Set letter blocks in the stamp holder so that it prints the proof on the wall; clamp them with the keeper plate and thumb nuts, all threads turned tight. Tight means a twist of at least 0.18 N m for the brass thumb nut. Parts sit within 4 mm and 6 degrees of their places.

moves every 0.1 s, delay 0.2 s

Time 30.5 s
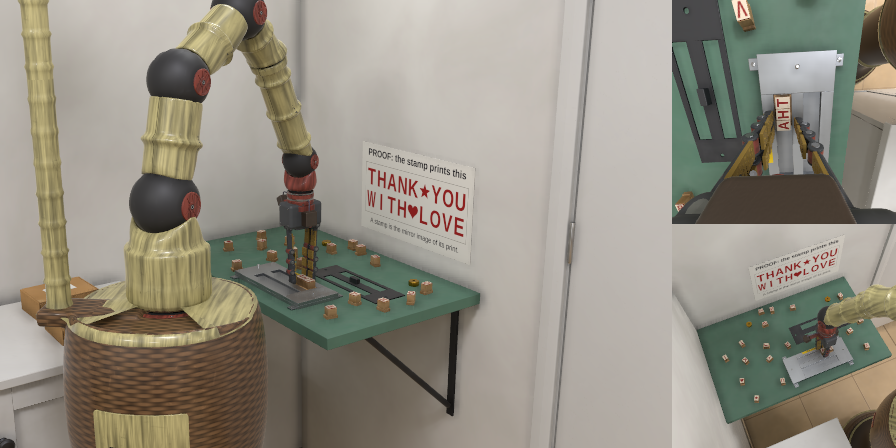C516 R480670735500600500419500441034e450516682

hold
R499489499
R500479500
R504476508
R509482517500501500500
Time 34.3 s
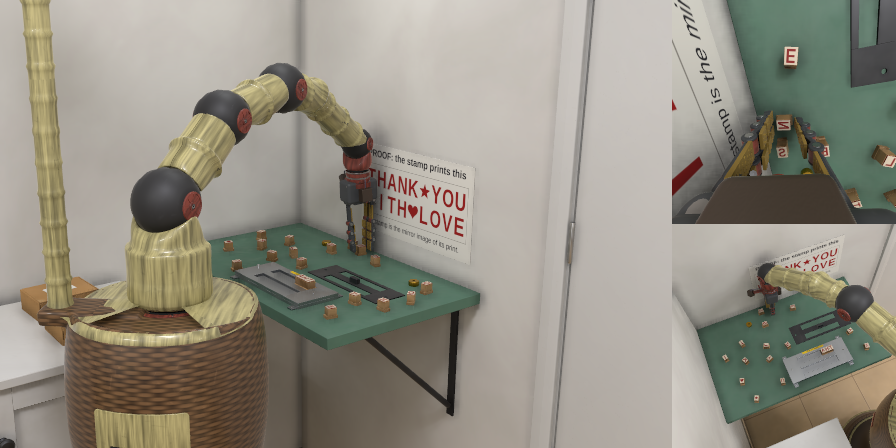C516 R519671802506600504413507452034e469557716

hold
hold
hold
hold
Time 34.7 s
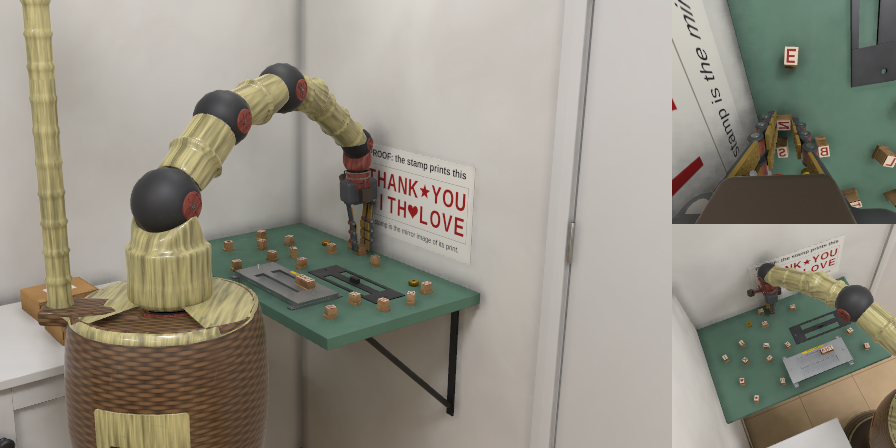C516 R519671802505600504413507452022e469557716

hold
hold
R499485499
R498472498
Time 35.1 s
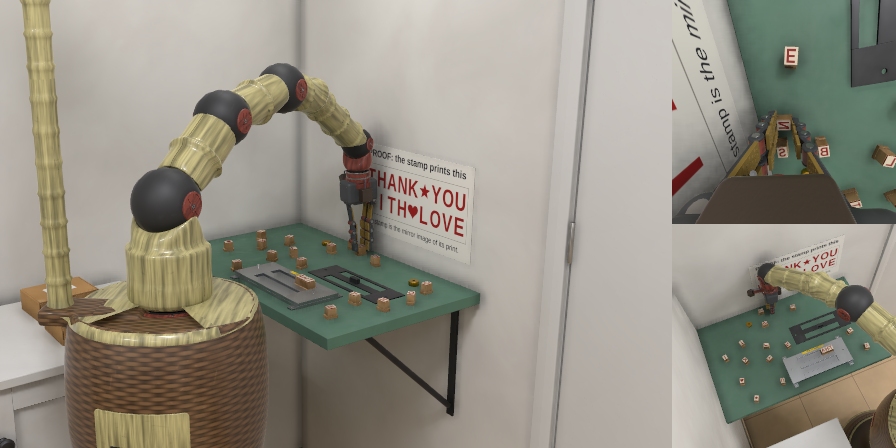C516 R519671802505600504413507452021e469557716

R494465491
R487472481500499500500
R478482467500498500500
R471489456500497500500
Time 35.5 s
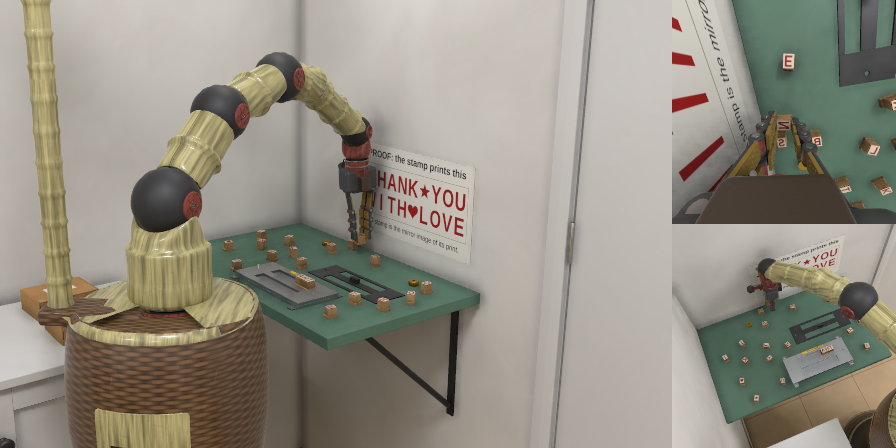C516 R518662800506600504413507452021e467551714

R467495449499497500500
R466496449499497500500
R466498449499497501500
R467498449499497501500
